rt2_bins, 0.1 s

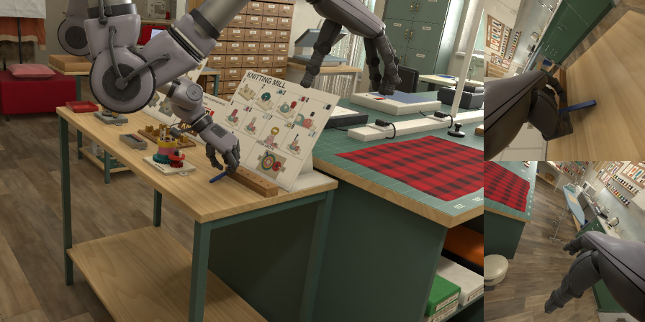R 429 -279 389, 1 0 -100, 100 -1 1, 96, tips 15 -12 123, 26 105 124, 5 106 125, -16 106 122, -40 102 103. L 332 257 27, 29 16 -94, -73 67 -11, 8, tips 15 -30 108, 22 -63 110, 5 -44 74, -11 -40 66, -27 -37 59. Base. Camera 168 -951 496, 16 93 -33, 99 -13 9

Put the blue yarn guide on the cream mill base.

0 128 128 128 128 128 128 0 128 128 128 128 128 128 128 128 128 128 128 128 128 128 128 128 128 131 128 128 128 233 128 128 128 128 128 128 128 128 128 128 128 128 128 128 128 128 128 128
